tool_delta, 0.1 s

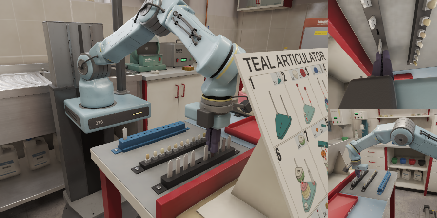R 113 237 445, 0 100 0, -61 0 79, 2. Base. Camera 283, 0 32 95, 100 -1 0

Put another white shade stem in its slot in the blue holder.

R501501491499500500498
